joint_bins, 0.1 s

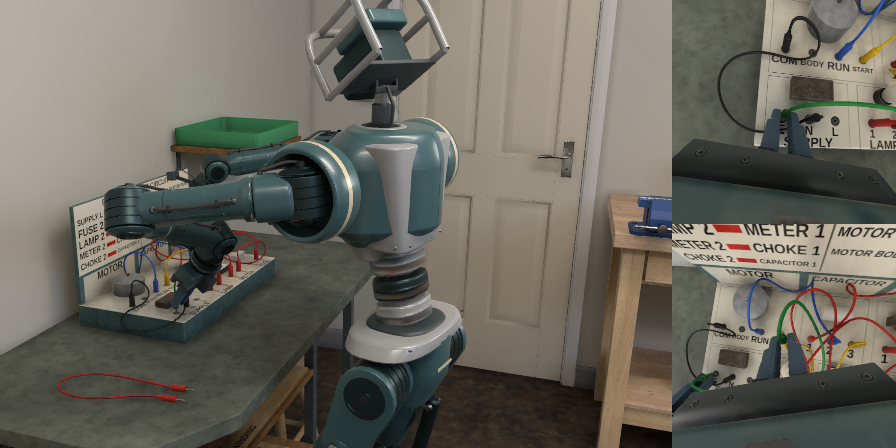R joints 85 17 -93 72 74 -57 26, 624 -10 179, 42 28 -86, 56 -83 0, 11. L joints 83 35 -115 115 33 -72 106, 475 132 88, 59 6 -81, 11 -99 1, 11. Torso joints 461. Base. Camera -663 1205 701, 53 -80 -27, -83 -55 1

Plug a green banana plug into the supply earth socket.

128 128 128 128 128 128 128 0 126 127 128 126 126 129 129 1 128 128 128 128
